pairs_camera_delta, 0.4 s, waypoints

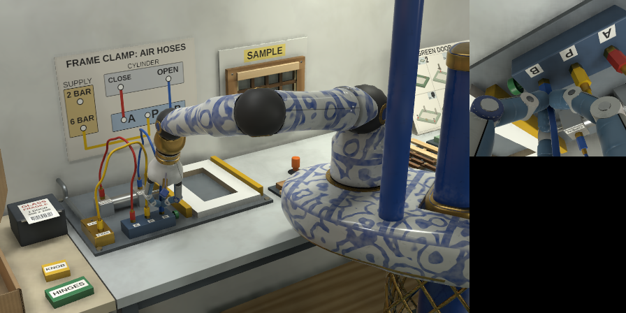R -188 116 1581, -17 76 63, -87 -41 26, 3, tips 0 -7 143, 7 5 144, -12 6 146. Base. Camera 1587, -2 -92 -38

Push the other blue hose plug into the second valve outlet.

position x=+0 y=-5 z=-1 rotation rx=-0.2 ry=+0.2 rz=-0.4 grip=-3 thumb thumb_x=+0 thumb_y=+0 thumb_z=+0 index index_x=-5 index_y=-3 index_z=-2 middle middle_x=+8 middle_y=-3 middle_z=-3 | base forward=+0 left=+0 turn_left=+0.0
